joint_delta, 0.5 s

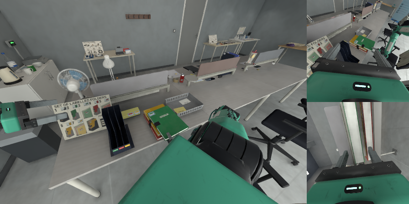R joints 2 67 -81 113 -57 -95 43, 324 -462 71, 85 -49 -18, -17 6 -98, 64. L joints 89 40 -81 105 -52 37 -39, 576 -22 520, 4 -93 -36, -100 -5 2, 110. Torso joints 740. Base. Camera 112 -64 791, 52 -56 -64, -73 -68 0

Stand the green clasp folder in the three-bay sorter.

R510505510491513522502500 B500500500
